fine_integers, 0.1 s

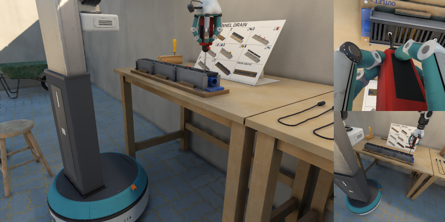R 273 -588 1070, 7 3 -100, 84 54 7, 40, tips 0 -21 144, 26 -10 145, 23 25 148, -13 25 145, -14 -12 141. Base. Camera -493 -1157 1100, 65 68 -34, 72 -69 -1
27320,-58800,106967,14846,27202,941,3972,0,-2138,14408,2577,-965,14510,2328,2496,14805,-1338,2469,14539,-1358,-1239,14101,0,0,0

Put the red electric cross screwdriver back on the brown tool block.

27361,-58876,107239,13753,27628,849,2496,0,-533,13504,-132,68,12863,-228,-437,12678,48,0,12958,-58,221,13033,-3,1,0
